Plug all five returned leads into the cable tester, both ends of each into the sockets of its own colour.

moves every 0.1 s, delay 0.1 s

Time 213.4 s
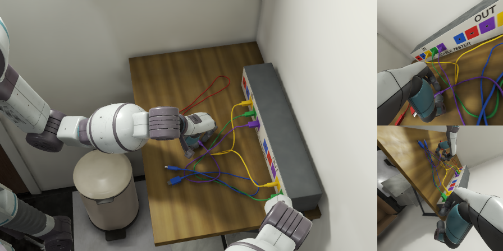C554 R561780363546588489486519597005t524540633i526577635m509554593e472702261 L504805450497600509425504434002t524458633i527426635m508446593e387799461

Lt500498500
L500501500t500501500i500499500
L499494501t500498499i500502499m500500499
L499486503500501500500t501495497i501504497m500501496
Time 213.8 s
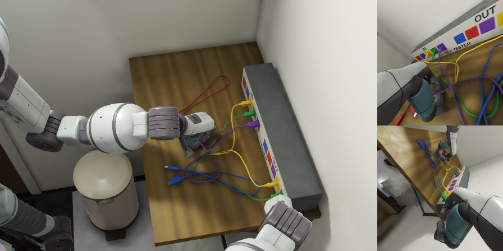C554 R561781363546588489486519597005t524540633i526577635m509554593e472702261 L504805450497600509425504434000t524457633i527428635m508446593e387799461

L500477503501509499500t501492497i501508497e505496521
L501473502501518498500t501493497m500500496e503492537
L505471499500527497500t499502502i499497503m500499503e502490543
L510469494499533497500t499501503i499499503e504488541
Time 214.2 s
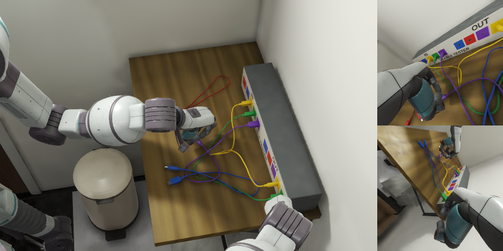C554 R561781363546588489486519597005t524540633i526577635m509554593e472702261 L504797450499599511417506444000t525451631i528434632m508446589e388797468

L515474487499536497500t500499502i500502502e507487537
L513484488499525497500t500496501e506490524
L506496493t500499499i500501499
Lt501495498i501504498m500500498
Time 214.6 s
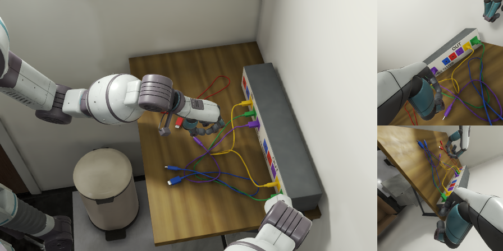C554 R561781363546588489486520597005t524540633i526577635m509554593e472702261 L509787446508599509401509485000t524451633i528434636m508446592e391792483

Lt500498499i500502499m500501496
hold
Lm500500496
L500501501500498500500m500500497
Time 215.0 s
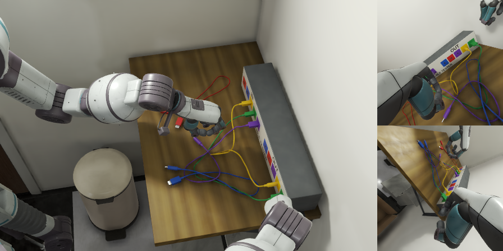C554 R561780363546588489486519597005t524540633i526577635m509554593e472702261 L509787446508599508401509486000t524450633i528434635m508446589e391792483

L497506502500490501500t500502500i500498500m500500499
L494511503500482502500t500508501i499491500m500500503
L493516504500475503500t500512502i498488500m500500503
L493518505501471503500t500510500i499490500m500500503
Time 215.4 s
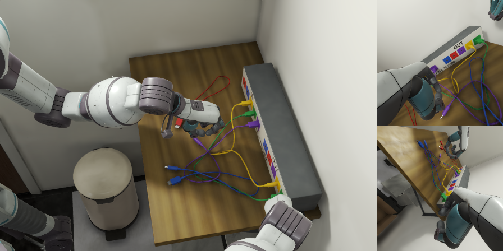C554 R561781363546588489486520597005t524540633i526577635m509554593e472702261 L508789447506599508404508473000t524453633i527431635m509446588e391794478

L493519504501470503500m500500503
L494519503500474503500e505505471
L496519502500483502500m500499502
L497519503
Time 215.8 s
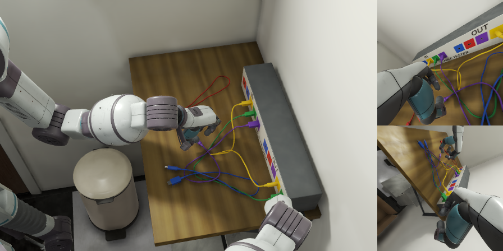C554 R561781363546588489486519597005t524540633i526577635m509554593e472702261 L505797449498600509422504438008t524462633i526421635m509446592e391797464

L497518502501498501500m500500501
L498514502
L500510500
L500507500
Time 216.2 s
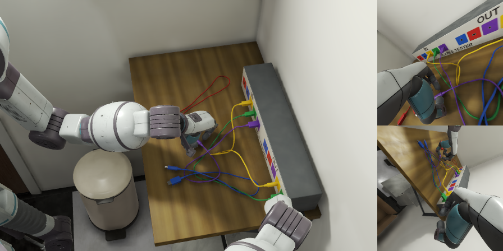C554 R561780363546588489486520597005t524540633i526577635m509554593e472702261 L504804450496600509426503433009t524463633i526421635m509446593e389798463

L500504500
hold
L500504500500500500500
Li499500501
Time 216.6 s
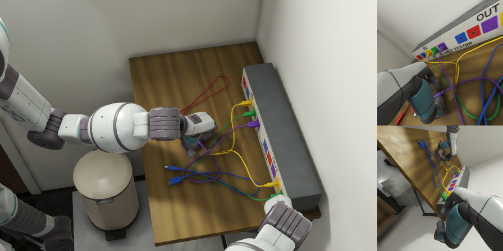C554 R561781363546588489486519597005t524540633i526577635m509554593e472702261 L504805450497600509426504433009t524463633i526421635m509446593e388798463

L500503500t501499501i500501501
Lt500496501i500504501
L500502500
Lt500496500i500505500
Lt500497500i500505500
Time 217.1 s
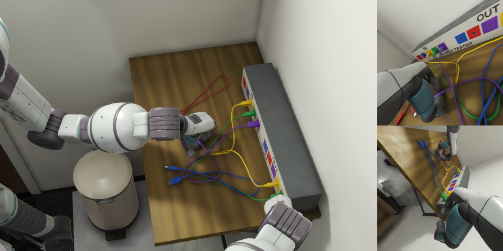C554 R561781363546588489486519597005t524540633i526577635m509554593e472702261 L504805450497600509426504433003t524459633i527425635m509446593e388798462

hold
Lt500497500i500504501
Lt500497500i500504501
L500501500t501501500i500500501
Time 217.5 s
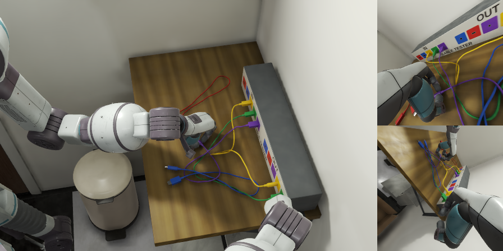C554 R561780363546588489486519597005t524540633i526577635m509554593e472702261 L504805450497600509426504433000t523457633i527429635m509446593e388798462

L499495502t501498498i500502498m500500498
L498487503500502500500t501495497i501505497m500501496
L499479504500508499500t501493496i501506496
L501475503501516499500t501492497i501507497m500500496e501494525
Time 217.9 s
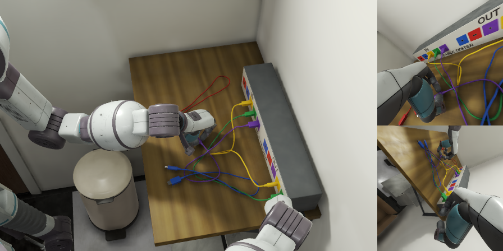C554 R561781363546588489486519597005t524540633i526577635m509554593e472702261 L504802451497600509425504434000t524457633i527430634m509446590e388798463

L504472500501524498500m500500496e501492535
L508471495500530497500m500500496
L512476489499533497500m500500496
L516480483499533497500m500500496
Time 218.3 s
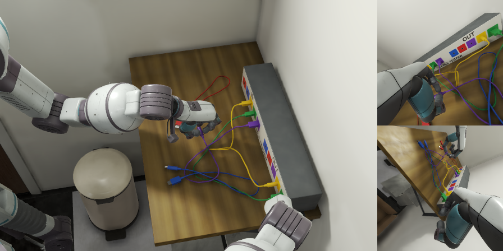C554 R561781363546588489486520597005t524540633i526577635m509554593e472702261 L506790450504599510407507465000t524456633i527430635m509446586e389795475

L519486479498533497500t501493497i501507497m500500496
L521492477498533496500t501496499m500500496
L522496476497533496500t499502502i499498503m500499511
L523498475497534497500t499499502i499500503
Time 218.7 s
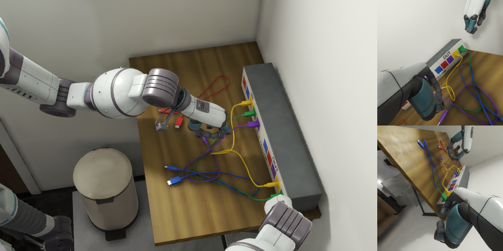C554 R561781363546588489486520597005t524540633i526577635m509554593e472702261 L514785440512599505401512511000t525451631i528435633m509446581e394790487

L523500475496534498500t500498502i500500502
L518501480496527498500t500499500i500499500
L510501490497514499500t501498499i501503499m500500499
Lt500498499m500501496
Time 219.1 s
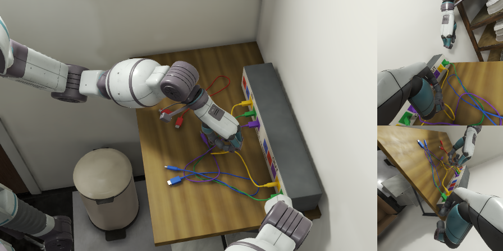C554 R561781363546588489486520597005t524540633i526577635m509554593e472702261 L523785431515599496415515550000t524451633i528433635m509445593e404783496

Lt500497499i500504499
L499500500500500500500t500498499i500502499m500500496
L497501505501494499500t501500499i500500499m500500499
L493503511502487497500t500505500i499493500m500500502
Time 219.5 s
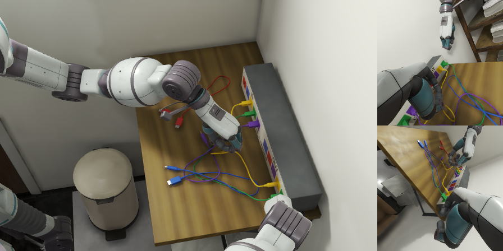C554 R561780363546588489486520597005t524540633i526577635m509554593e472702261 L522785431515599496414515550000t524451633i528435636m509446588e404783496

L487507518502478496500t500510501i498488500m500500503
L482508523502471495500t500510500i498488500m500500503
L480509525501467497500t500507500i499492500m500499503
L481510526500466500500
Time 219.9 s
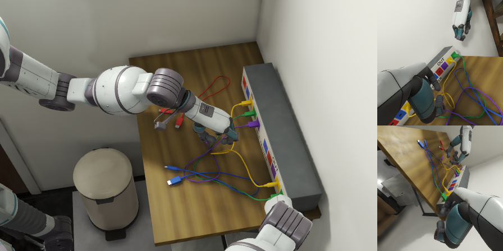C554 R561781363546588489486519597005t524540633i526577635m509554593e472702261 L517788440520598504404519519005t524460633i526423635m509446592e393788491

L483511525499468505500m500500501
L485512524499469508500
L488514519499472509500
L491516513500475510500
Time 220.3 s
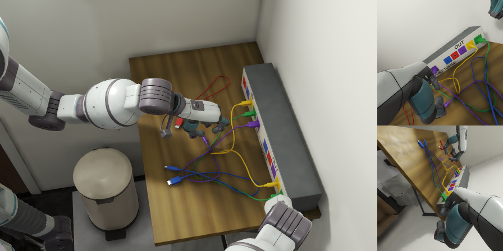C554 R561781363546588489486519597005t524540633i526577635m509554593e472702261 L510793451508599509405511470009t524462633i526421635m509446593e386796475

L494519507500483508500
L498521502501492504500
L500522501
L500518500
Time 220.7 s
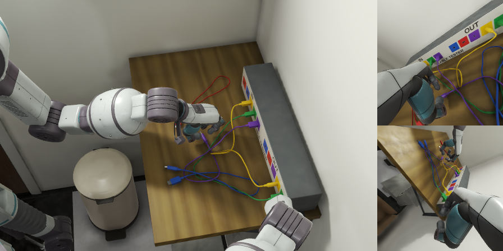C554 R561781363546588489486519597005t524540633i526577635m509554593e472702261 L508800453500600509410504456009t524462633i526421635m509446593e387797469

L500513500
L500511500
L500506500
L500503500
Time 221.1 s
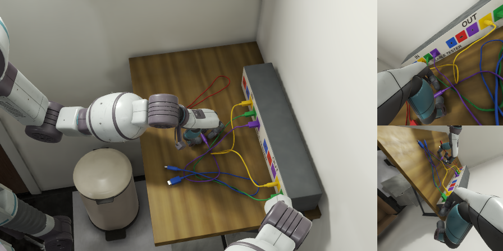C554 R561780363546588489486520597005t524540633i526577635m509554593e472702261 L508805453500600510410505456008t524462633i526421635m509446593e385798469

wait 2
Lt500500501
L500502500t500496500i500504500
Lt500495500
Li500505500
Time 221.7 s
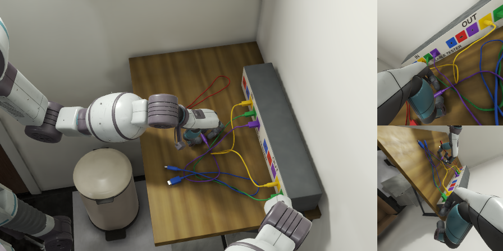C554 R561781363546588489486519597005t524540633i526577635m509554593e472702261 L508805453500600510410504456006t524460633i526423635m509446593e384798468

Li500504501
Lt500498501i500504501
Li500504501
Lt500497500i500504500
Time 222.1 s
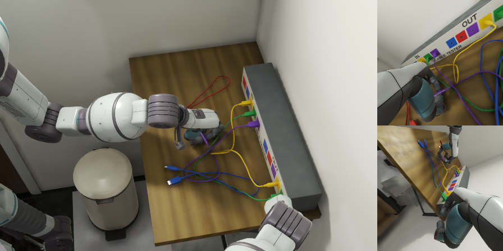C554 R561781363546588489486519597005t524540633i526577635m509554593e472702261 L508805453500600510410505456000t524457633i527427635m509446593e384798469

L499500504t500501500i500501500
L497497509t501498498i501502498m500500498
L496493517500502501500t501494497i501505497m500501496
L496491522500504500500t501492496i501506497
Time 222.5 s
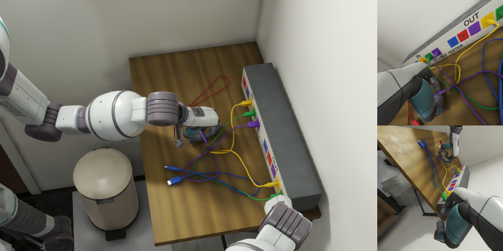C554 R561781363546588489486519597005t524540633i526577635m509554593e472702261 L507804456500600510410504456000t524456633i527429634m509446592e384798470

L497490528500508500500m500500496
L496491533500512500500t501492497i501507497m500500496e488489539
L496490537500515500500m500500496e486486546
L496492538499516500500m500500496
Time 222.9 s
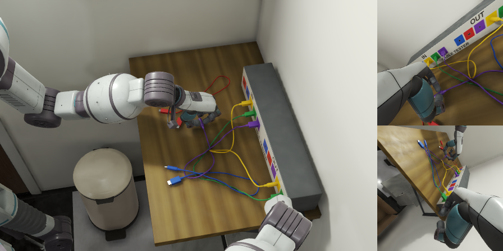C554 R561780363546588489486519597005t524540633i526577635m509554593e472702261 L506800470502599510404504472000t524456633i527429635m509446586e380793486

L496494532499513500500m500500496
L498495523499509499500
L499498511500505499500m500500496
L499500504500502500500
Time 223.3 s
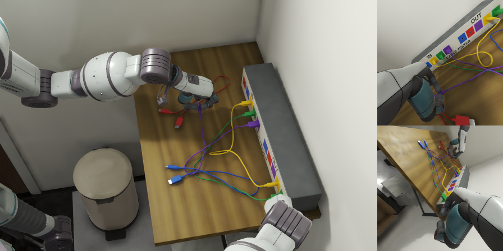C554 R561780363546588489486520597005t524540633i526577635m509554593e472702261 L505798480503600509401505485000t524456633i527429635m509446582e377789496

hold
Lm500498499
hold
L500499499t502491496i502508496m500498499
L499494494i502509496
L498487488t502490496
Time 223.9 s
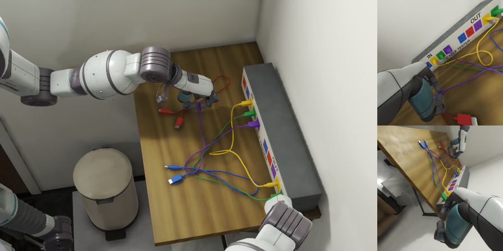C554 R561781363546588489486520597005t524540633i526577635m509554593e472702261 L505797480503600509401505486000t524456633i527429635m509444579e376789497

L498480480t502490495
L498476473
L498475465500501500500
L499478460500505500500
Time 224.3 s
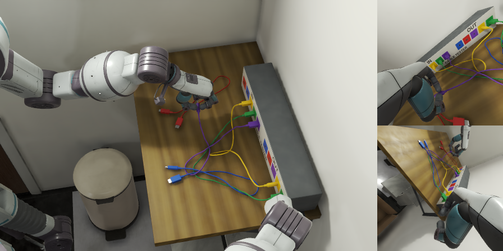C554 R561780363546588489486520597005t524540633i526577635m509554593e472702261 L504790472504600509401505486000t524455633i528430636m509444579e380790494

L500482456501516499500
L502487455502527497500
L504492455502533496500
L507496454501535496500
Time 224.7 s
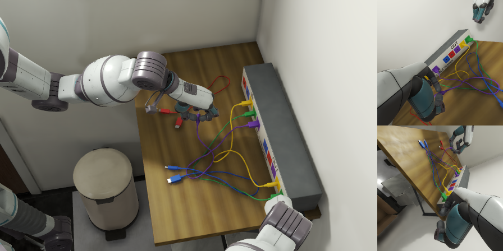C554 R561781363546588489486519597005t524540633i526577635m509554593e472702261 L504782454508599510401507507000t524455633i528429636m509444579e387789493

L512499455500534496500
L517500456499534496500
L523501460498534496500
L529503465498534496500
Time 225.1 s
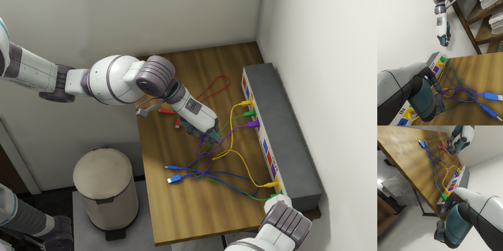C554 R561781363546588489486520597005t524540633i526577635m509554593e472702261 L509781433518598505419512558000t524455633i528429636m509444579e398783499

L535505470497534496500e540484502
L539507475497534496500e544484497
L542511479496534497500e547482493
L543514483496533497500e549481488
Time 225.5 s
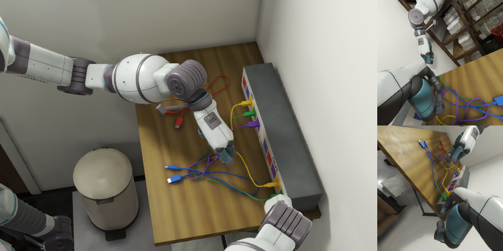C554 R561780363546588489486520597005t524540633i526577635m509554593e472702261 L521783421522597494451517586000t524455633i528429636m509444579e411778499

L542515488496527497500
L538517493497520498500
L531517497499511499500
L525514499
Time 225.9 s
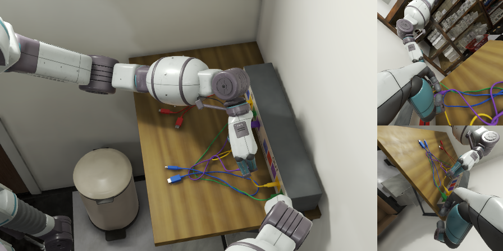C554 R561781363546588489486520597005t524540633i526577635m509554593e472702261 L538790415520596480488522597000t524455633i528429636m509444579e430771492

L518511500500500500500
L512508500
L507504501
hold
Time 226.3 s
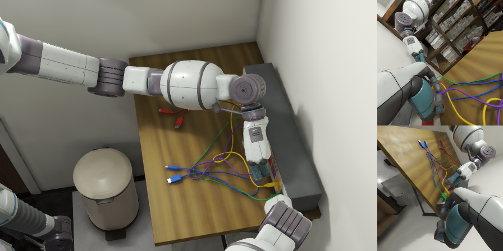C554 R561781363546588489486520597005t524540633i526577635m509554593e472702261 L547795414520596479492523597000t524455633i528429636m509444579e436768488

L500500500
hold
L500500500
L503500502500498500500
